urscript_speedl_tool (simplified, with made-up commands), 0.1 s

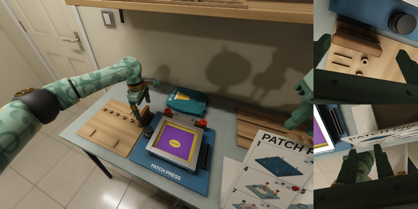R 315 226 158, 1 100 0, 91 -1 -41, 28. L -63 439 412, 16 99 -6, -30 -1 -95, 110. Base. Camera 550, 0 71 71, 100 0 0

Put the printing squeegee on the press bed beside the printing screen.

right: speedl(in_tool([0.000, 0.000, 0.000, 0.00, 0.00, 0.00]), a=5)
right: rq_move(191)
left: speedl(in_tool([-0.037, -0.034, 0.017, -0.02, 0.00, 0.27]), a=5)
left: rq_move(0)
set_base([0.000, 0.000, 0.00])
